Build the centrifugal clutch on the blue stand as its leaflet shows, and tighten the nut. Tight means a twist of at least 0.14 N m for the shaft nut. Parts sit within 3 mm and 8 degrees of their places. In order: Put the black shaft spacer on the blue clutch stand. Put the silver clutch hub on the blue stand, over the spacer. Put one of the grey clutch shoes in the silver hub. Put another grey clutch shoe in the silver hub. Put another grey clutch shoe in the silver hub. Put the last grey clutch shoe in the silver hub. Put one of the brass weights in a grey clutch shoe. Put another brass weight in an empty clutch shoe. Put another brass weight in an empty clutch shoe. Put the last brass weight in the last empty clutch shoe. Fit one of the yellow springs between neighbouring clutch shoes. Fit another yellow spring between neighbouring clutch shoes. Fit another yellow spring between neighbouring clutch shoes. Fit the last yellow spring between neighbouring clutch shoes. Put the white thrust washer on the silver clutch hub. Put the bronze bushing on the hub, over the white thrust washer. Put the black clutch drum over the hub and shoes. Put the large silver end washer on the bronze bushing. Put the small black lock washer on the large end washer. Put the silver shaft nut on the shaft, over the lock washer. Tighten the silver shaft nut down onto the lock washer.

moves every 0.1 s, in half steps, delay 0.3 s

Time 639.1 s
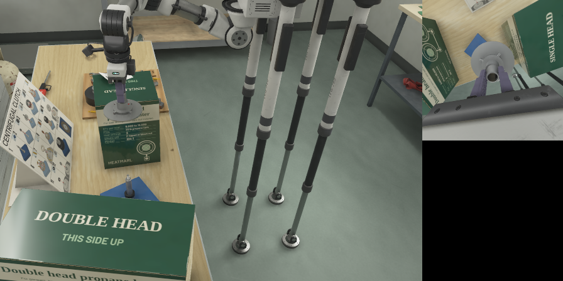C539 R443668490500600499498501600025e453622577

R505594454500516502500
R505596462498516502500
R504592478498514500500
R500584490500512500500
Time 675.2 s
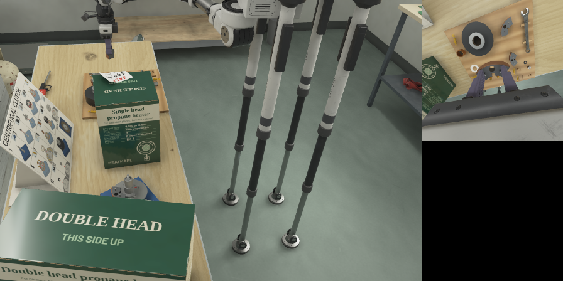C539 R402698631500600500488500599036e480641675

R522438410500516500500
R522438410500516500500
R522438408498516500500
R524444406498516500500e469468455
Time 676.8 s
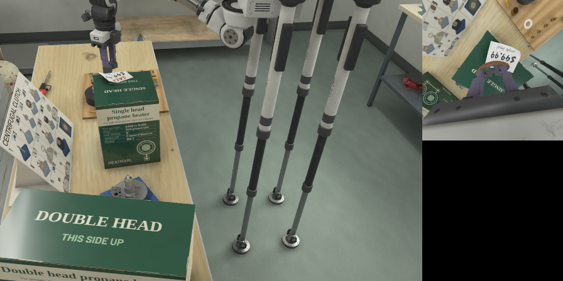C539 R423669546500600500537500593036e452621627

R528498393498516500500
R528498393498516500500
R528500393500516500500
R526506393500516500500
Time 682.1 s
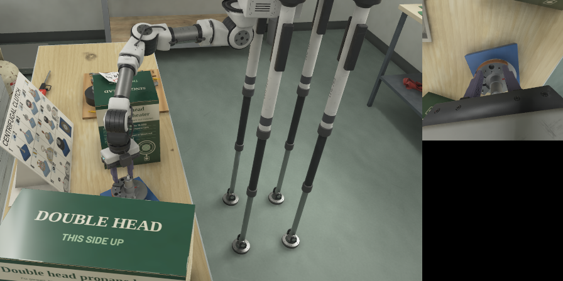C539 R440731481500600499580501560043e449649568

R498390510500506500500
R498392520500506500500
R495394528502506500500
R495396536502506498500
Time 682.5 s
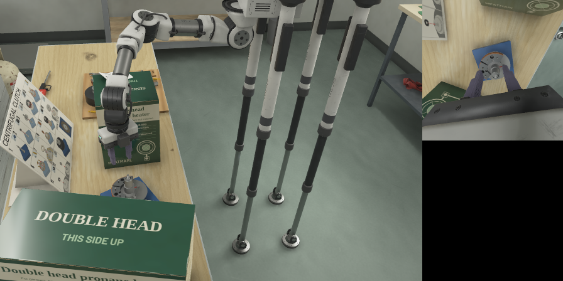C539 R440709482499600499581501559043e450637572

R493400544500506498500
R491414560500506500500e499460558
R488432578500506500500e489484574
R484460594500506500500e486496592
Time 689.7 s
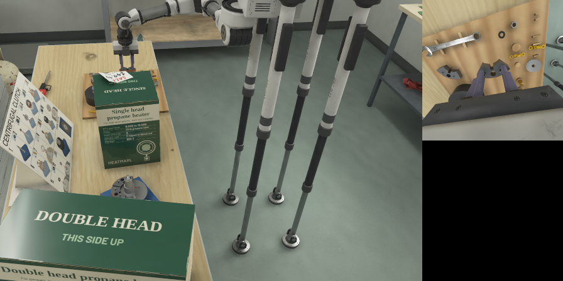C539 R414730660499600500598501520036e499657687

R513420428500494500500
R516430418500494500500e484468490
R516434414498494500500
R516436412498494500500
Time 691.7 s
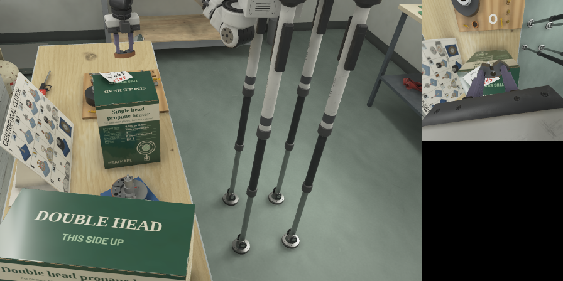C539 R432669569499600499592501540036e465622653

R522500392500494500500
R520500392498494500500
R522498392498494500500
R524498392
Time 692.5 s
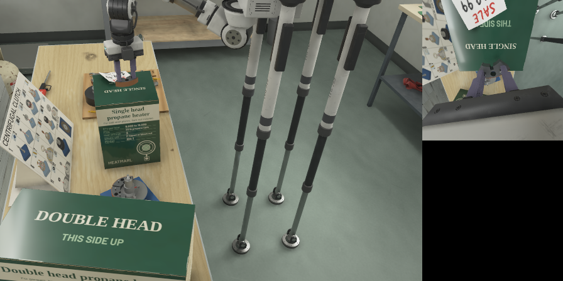C539 R441669523500600500588500548036e451618612

R522512396500494502500
R520530400500494500500
R518550406500494500500
R516566416498494500500
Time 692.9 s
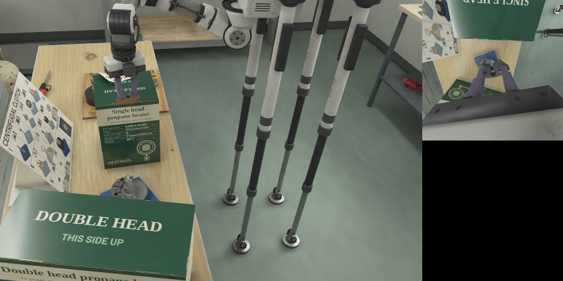C539 R446670500500600499586501552036e450620590

R516574424498494500500
R513578428500494500500
R513582428500494502500
R513588436500494502500
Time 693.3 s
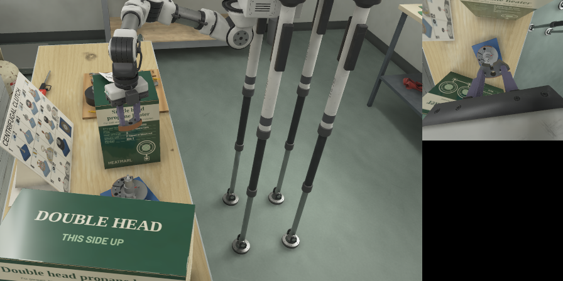C539 R449683481500600499583500555036e452628572

R511594446498494500500
R505600466498494500500
R500604482
R498600494500498500500
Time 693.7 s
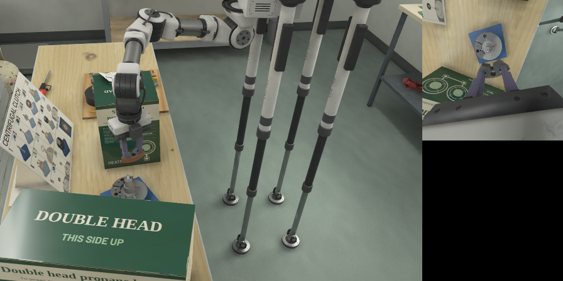C539 R452702467500600499581500559036e456639557

R500588498500498500500
R500570500
R500554502
R500536502
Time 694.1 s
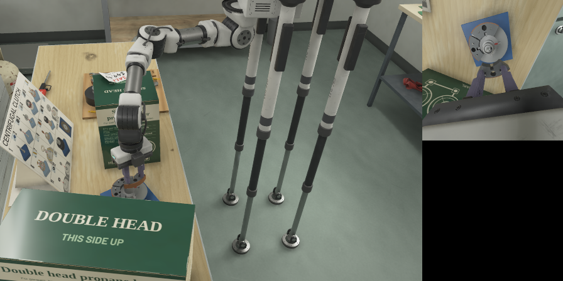C539 R453723464500600499579500561036e457650554

R500522502
R500508500
hold
R500498500
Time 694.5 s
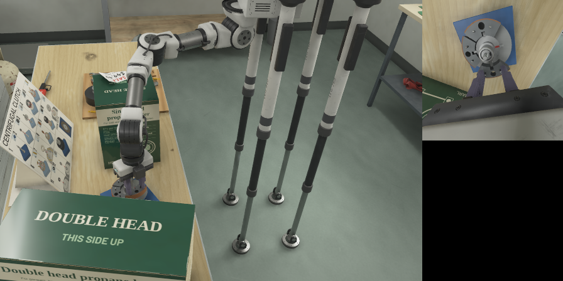C539 R453732465500600499579501561036e457655553

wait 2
R500502500
R500506500
R498510500
R498510500500498500500
R500510498
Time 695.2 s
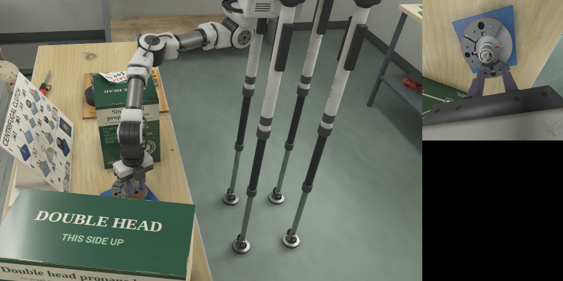C539 R453733465500600499579501561036e457655553

R502510498
R500510500
R498508502500502500500
R498508502
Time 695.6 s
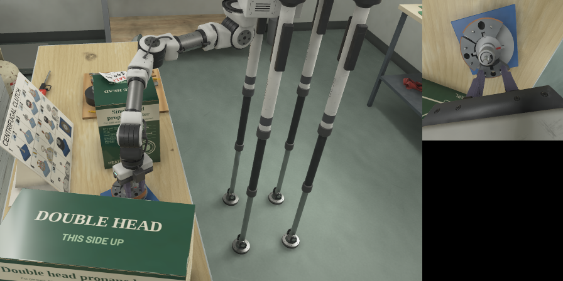C539 R452735464500600499579501562036e458657552

R500508500
R500508500
hold
hold
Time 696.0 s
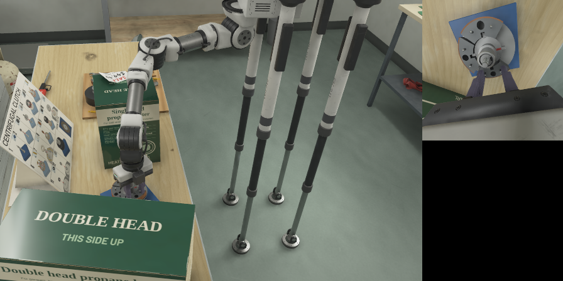C539 R452737465500600499579501561036e458658552

R500504500500500500510
R500504500500500500507
hold
hold
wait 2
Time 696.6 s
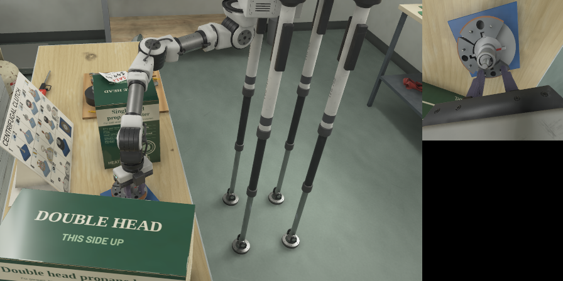C539 R452738464500600499579501561038e458658552

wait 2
R500490500
R500478500
R500454500
R500434500
R500412500500502500500
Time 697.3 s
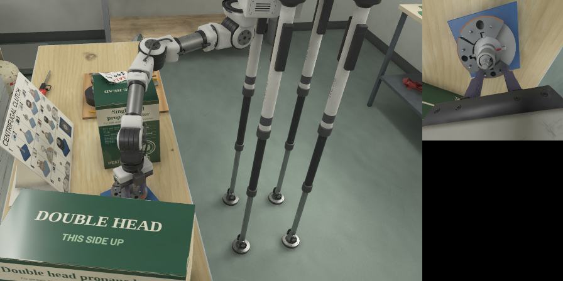C539 R452737465500600499579500561043e457657552

R498398502500506500503
R494392512500510500500
R492394524500512500500
R483400542500514500500
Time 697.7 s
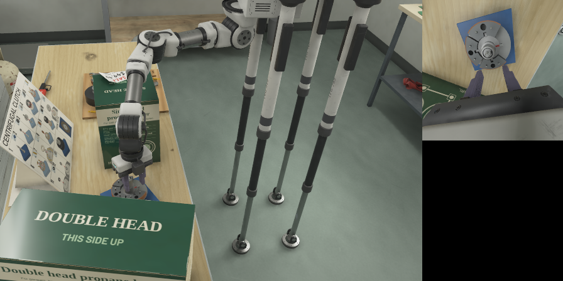C539 R452721465500600499580501560043e457647554

R477410556500514500500
R473416565500514500500
R473418569500514500500
R471422573500514498500
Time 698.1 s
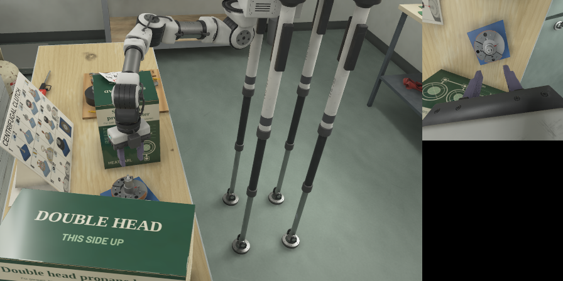C539 R449699471499600498585501552046e454635564

R468426575502514498500
R464442583502514500500
R464458591500514500500
R462476599500514498500
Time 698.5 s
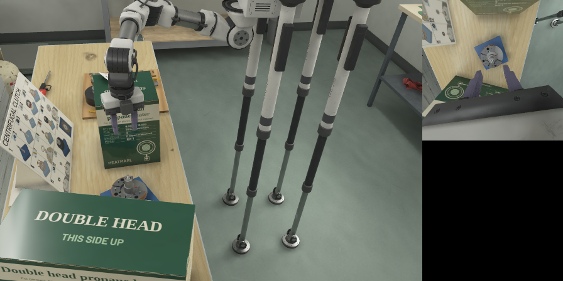C539 R443682487499600498590501543046e451625579

R458490601500514498500
R458498603502514500500e490514594
R458500603502514500500e492522592
R458502603500514500500
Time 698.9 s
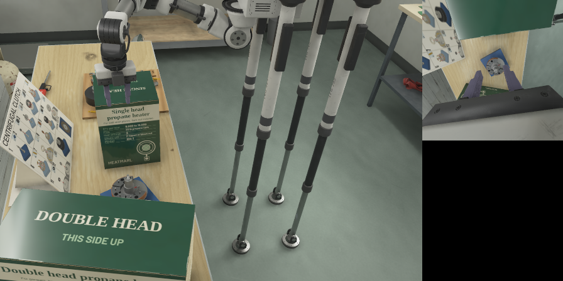C539 R436674507499600498594501533046e450620599

R460500603500514500500
R460498603502514500500
R460500603502514498500
R458502603500514498500
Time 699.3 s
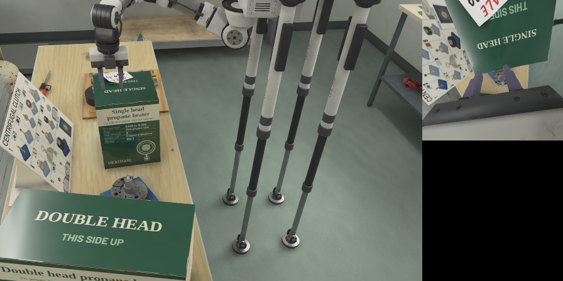C539 R427674529499600498597501523046e450622619

R458500603500514500500
R460500603502514500500e527510569
R460500603502514500500
R460502601500514500500
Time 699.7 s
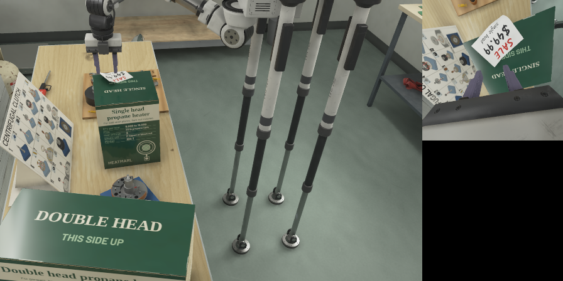C539 R418674551499600498599501513046e455622636

R460502603500514500500
R460510603500514500500
R460520601502516500500
R462536595502514500500
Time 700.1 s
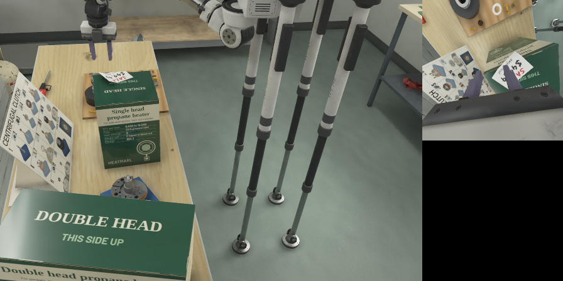C539 R410674573499600499600501502046e462624649

R464550589500514500500
R466558587500514500500e515536536
R466562585500514500500e509542530
R466564583502514500500
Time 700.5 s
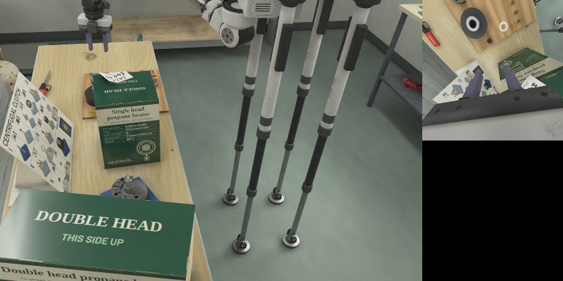C539 R401680595499600499600501492046e466629659

R466564585502516500500
R468562583500514500500
R468564583500514500500
R468564583500514500500
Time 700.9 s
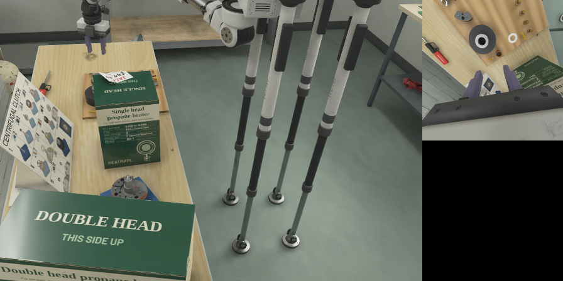C539 R394693613500600499598500481046e469637664

R468564583500514500500
R468566583502514502500
R468568581502514502500
R473576571500514500500
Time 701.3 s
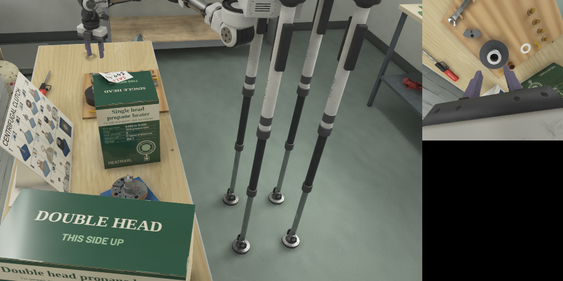C539 R387707631500600499596500471046e469645667

R477584560500514500500
R485586538502512500500
R494584518502510500500
R496572504
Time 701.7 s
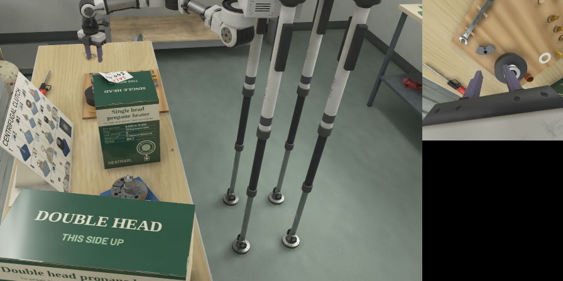C539 R381722648500600499592500461046e468654666

R498558500500504502500
R500538500
R500522500
R500510500
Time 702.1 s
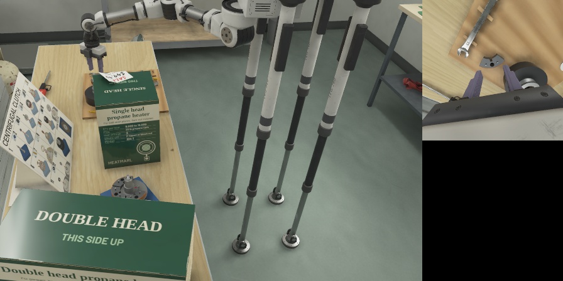C539 R379739652500600499589500455046e466663664

hold
hold
hold
hold
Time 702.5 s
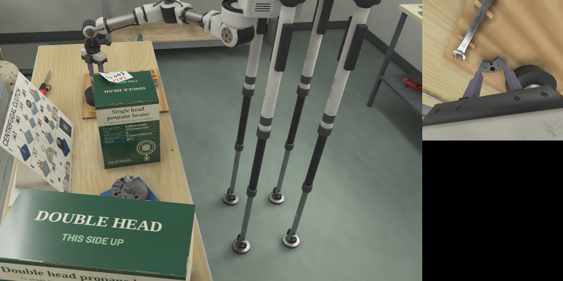C539 R379743652499600499589500454046e466664664

R500502500
R498506500
R498510500
R498510500
R500510502
R500512502
